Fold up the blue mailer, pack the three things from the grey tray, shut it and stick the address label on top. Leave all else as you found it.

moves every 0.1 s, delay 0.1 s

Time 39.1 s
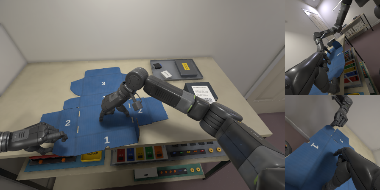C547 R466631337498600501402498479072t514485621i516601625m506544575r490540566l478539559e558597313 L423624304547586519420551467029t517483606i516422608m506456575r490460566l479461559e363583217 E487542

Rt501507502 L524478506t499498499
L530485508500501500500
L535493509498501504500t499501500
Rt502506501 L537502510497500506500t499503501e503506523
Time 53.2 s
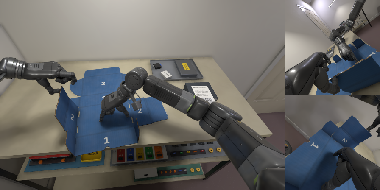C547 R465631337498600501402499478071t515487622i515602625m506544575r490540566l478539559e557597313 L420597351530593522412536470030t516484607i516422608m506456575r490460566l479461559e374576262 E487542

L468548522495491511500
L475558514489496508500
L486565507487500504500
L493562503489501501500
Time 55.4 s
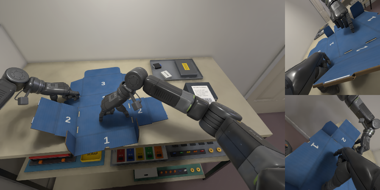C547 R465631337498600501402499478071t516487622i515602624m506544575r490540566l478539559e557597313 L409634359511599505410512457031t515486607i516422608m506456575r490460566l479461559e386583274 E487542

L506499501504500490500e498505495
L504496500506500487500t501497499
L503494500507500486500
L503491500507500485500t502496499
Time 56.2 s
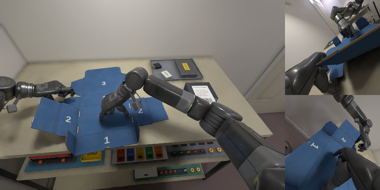C547 R465631337498600501402498478071t516486622i515601625m506544575r490540566l478539559e558597312 L410628359540589520419545462030t515484607i516422608m506456575r490460566l479461559e385588270 E487542

Ri500490502 L517476503503500491500t502497499
L525479505
L531484507500500500500t502500500
L536492508498500504500
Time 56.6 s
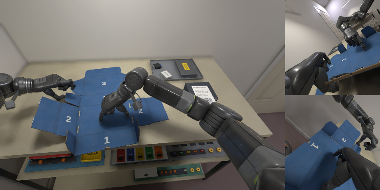C547 R465631337498600501402498478071t516487622i515601625m506544575r490540566l478539559e558597313 L417617361548585523424553464026t516480605i516422608m506456575r490460566l479461559e384588269 E487542

L538502509497500506500t502503501e505497507
L538513509495500508500t502505502
L535521509494500510500t502508502
Ri501490503 L530521509495500511500t500506501
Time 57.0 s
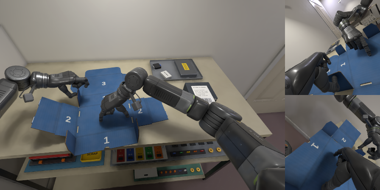C547 R465631337498600501402498478071t516487622i515601624m506544575r490540566l478539559e557597312 L431620364538591517418542461029t518483607i516422608m506456575r490460566l479461559e387587273 E487542

Ri501490503 L525521507495500512500
L519523504495500512500t499502500
Ri501490502 L513521503495500511500t499501500
L508516502496500508500
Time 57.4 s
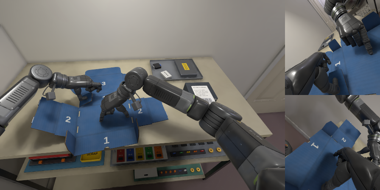C547 R465631337498600501402499478070t516487622i515601625m506544575r490540566l478539559e557597312 L438628366525596511413527459032t517486607i516422608m506456575r490460566l479461559e391586277 E487542

Ri501491502 L501506501499501505500t499500500
L485483497506505504500t499499499
L469464494512509507500e475482489
Ri501490502 L454465495511512517500t499499499e477472493
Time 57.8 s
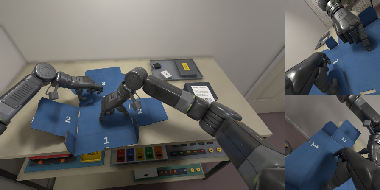C547 R465631337498600501402499478070t517487622i515602625m506544575r490540566l478539559e557597312 L433624365515598516408520466031t516485607i516422608m506456575r490460566l479461559e389582277 E487542

L452482496506512523500t500499500e487472500
L469498499502508517500
L488507500500503507500
L499507500
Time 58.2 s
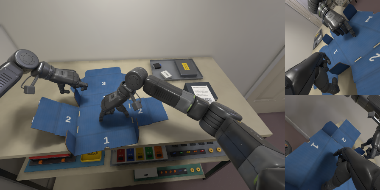C547 R465631337498600501402498478070t517487622i515601625m506544575r490540566l478539559e557597312 L419621364496598521403501477030t516484607i516422608m506456575r490460566l479461559e386575277 E487542

hold
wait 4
Li500502500
Lt501496499i501505500
hold
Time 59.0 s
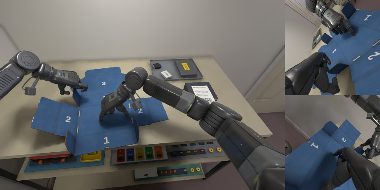C547 R465631337498600501402498478071t517487622i515601625m506544575r490540566l478539559e557597312 L419622364496598520403500477029t516484607i516423608m506456575r490460566l479461559e386575277 E487542

Lt501494500i501505500
Lt500496500i500505500
Li500505500
Li500505500
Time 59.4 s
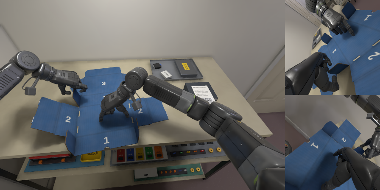C547 R465631337498600501402498478071t517487622i515601625m506544575r490540566l478539559e557597312 L419622364496598520403501477021t517478607i517429608m506456575r490460566l479461559e386575277 E487542

Lt500499500i500505500
Lt501497500i501505500
Lt501496500i501505500
Lt501496500i501505500
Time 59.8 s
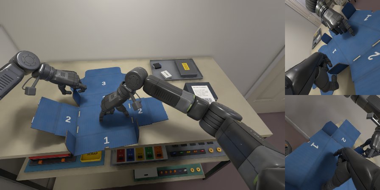C547 R465631337498600501402498478071t517487622i515601625m506544575r490540566l478539559e557597312 L419622364496598520403501477014t517475607i518436608m506456575r490460566l479461559e386575277 E487542

Lt500496500i500505500
Lt500496500i500505500
Lt500496500i500505500
Lt500496500i501505500
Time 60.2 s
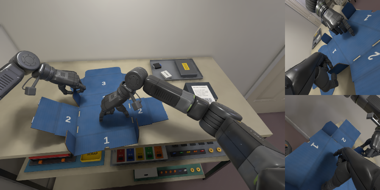C547 R465631337498600501402498478071t517487622i515601625m506544575r490540566l478539559e557597312 L419622364496598520403501477006t517470607i518442608m506456575r490460566l479461559e386575277 E487542

Lt500496500i501505500
Lt500496500i501505500
Lt500496500
Lt500496500
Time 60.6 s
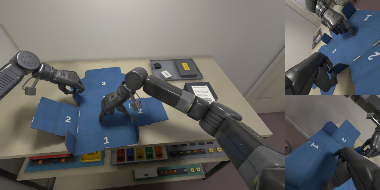C547 R465631337498600501402498478071t517487622i515601625m506544575r490540566l478539559e557597312 L419622364496598520403501477000t517465607i519448608m506456575r490460566l479461559e386575277 E487542

Lt500501499
Lt501494496i501508495m500500499r500500499l500500499
Lt502485490i503515488m500500497r500500497l500500498
Lt503477484i505521482l501500497
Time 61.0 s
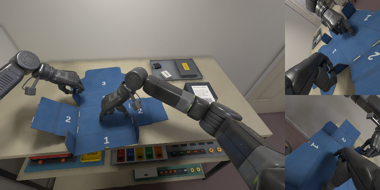C547 R465631337498600501402498478071t517487622i515601625m506544575r490540566l478539559e557597312 L419622364496598520403501477000t518464606i519449608m506456574r490460565l478461559e386575277 E487542

L502498499500501500500t503478485m500500497r500500497
L504495496501502501500t503477485i505521482m500500497r500500497l501499498
L506492490502503501500m500500497r500500497l501499498
Ri500490502 L507491483503503501500i505522481m500500497r500500497l500500498
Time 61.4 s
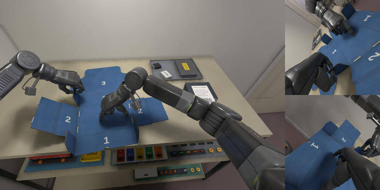C547 R465631337498600501402498478071t517487622i516602625m506544575r490540566l478539559e557597312 L420621364496598521402501479000t518463606i519449608m507456570r490460562l479461556e386575276 E487542

L510492478504504501500m500500497r500500497l500500498
L512494474504505501500
L514498470504506500500i506522479m500500497r500499498l500499498
L515504468504506500500
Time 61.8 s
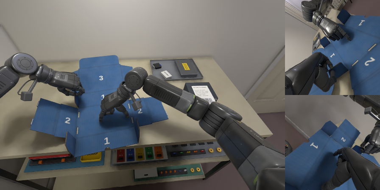C547 R465631336498600500403498478070t517487622i517602625m506544575r490540566l478539559e557597312 L424618355495596528401500484000t517462606i519449609m507456567r491460558l479460553e378576267 E487542

Ri498490502 L515511469504506500500i506523478m500500497r499499498l500499498
L516516472504506500500
L513519478503506500500t504479487m500499498r499499499l500499499e492507484
L511520484502505500500
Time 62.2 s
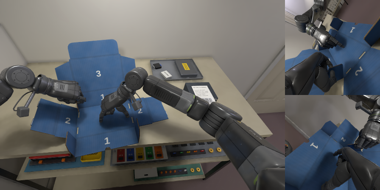C547 R465631337498600500403498478070t516487622i516602625m506544575r490540566l478539559e557597313 L428619346497594535401500490000t518463605i519448610m507456564r490459557l478459551e374579261 E487542

L508519490501504500500
L506519495500503500500t501479489i507524477r500498499
Ri498489502 L503520499500502500500
R503513501 L501523501
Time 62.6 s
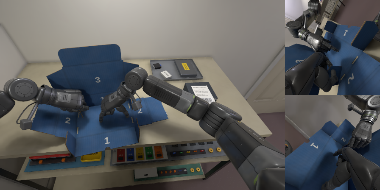C547 R465631337498600501403499478070t515487622i515602625m506544575r490540566l478539559e557597313 L431625342498593538400500494000t522462604i519448610m507455563r490458556l478458551e372581258 E487542

R503493502500502498500 L500522501t499479487i506523478
R503467504502503499500i500489502
R501445508511508503500t501501501
R499439511520513506500t498497500i501509498e516476509
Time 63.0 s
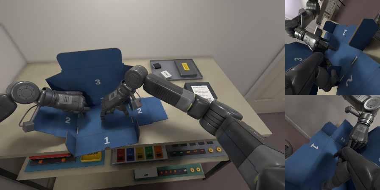C547 R466623337499600503402500480061t518491623i514591626m506544575r490540566l478539559e559593315 L431626342499592539400501495000t523462603i519448609m507455562r490457555l478458551e372582257 E487542

R499445514525516508500i501514498 Lt498479489i506523480
R499450516527517508500t498498500i501512498
R498454516528518509500
R498456517527517509500t499500500i500502500
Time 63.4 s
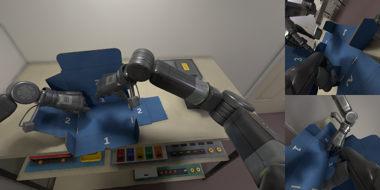C547 R465601344494592538400493501072t516488623i515605624m506544575r490540566l478539559e563586317 L431626342499592539400501495000t523462603i519448609m507455562r490457555l478458551e372582257 E487542

R496466522519512507500
R494481529509506503500
R492495535
R492501537
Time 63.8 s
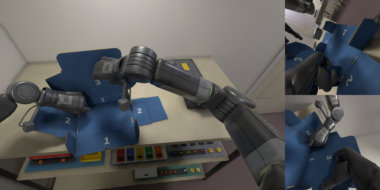C547 R464589352494581558402483513071t515488623i515604624m506544575r490540566l478539559e562584318 L431626342499592539400501495000t523462603i519448609m507455562r490457555l478458551e372582257 E487542

R493505536
R494507533i499503499
R498504514i498504499
R503498489
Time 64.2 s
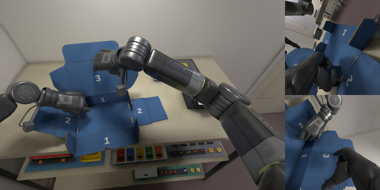C547 R461590366494581559402483513071t515488623i516604624m506544575r490540566l478539559e558583319 L431626342499592539400501495000t523462603i519448609m507455562r490457555l478458551e372582257 E487542

R507496467i498503499
R509499457
R508502467
R504502485i501499500
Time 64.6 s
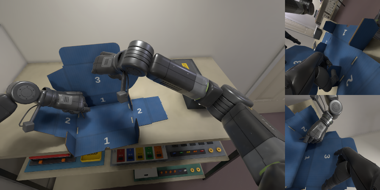C547 R464589353493580559402483513073t515488623i514607623m506544575r490540566l478539559e561585318 L431626342499592539400501495000t523462603i519448609m507455562r490457555l478458551e372582257 E487542

R501501498
Ri501499501
hold
hold
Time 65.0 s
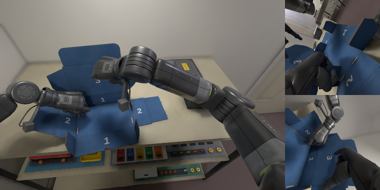C547 R464589351494581559402483513072t515488623i515606623m506544575r490540566l478539559e562585318 L431626342499592539400501495000t523462603i519448609m507455562r490457555l478458551e372582257 E487542

hold
R499502502
hold
R500502502
hold
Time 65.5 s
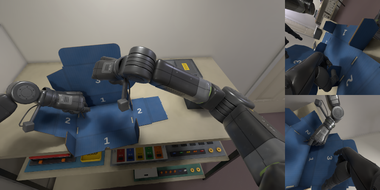C547 R464590351494581559402483513072t515488623i515606624m506544575r490540566l478539559e562585318 L431626342499592539400501495000t523462603i519448609m507455562r490457555l478458551e372582257 E487542

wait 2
R495510489494507503500t500504501i500490502
R490519475487515506500t500510502i500485502
R487524466483519508500t500511501i500484497
R488523466483520507500t500511500i500488492
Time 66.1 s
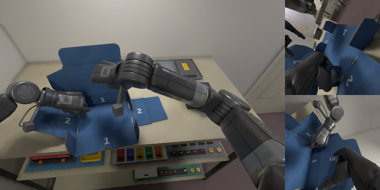C547 R462595344496587550406480527059t515495625i515593626m506544575r490540566l478539559e556591316 L431626342499592539400501495000t523462603i519448609m507455562r490457555l478458551e372582257 E487542

R488524467483520507500t500510496i500489485
R488525467484520507500t500510490i500493488e475523488
R490526465485519508500t501512483
R492528462487518508500t501511490i500498499m500500499
